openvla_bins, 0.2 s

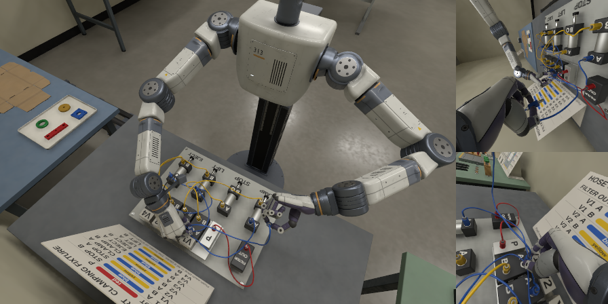R -133 263 804, 31 47 83, 34 76 -56, 2, tips 18 33 124, 16 55 125, 7 45 63, -11 43 55, -22 42 51. L 107 201 645, -63 77 9, 69 61 -39, 3, tips 18 -33 107, 18 -56 109, 7 -45 62, -10 -43 55, -22 -42 51. Base. Camera 897, 3 -57 -82

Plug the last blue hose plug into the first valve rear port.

130 124 130 128 128 128 0 127 129 128 128 129 129 128 128 128 128 128 128 128 128 128 128 128 128 128 128 128 0 128 128 128 128 128 128 128 128 128 128 128 128 128 128 128 128 128 128
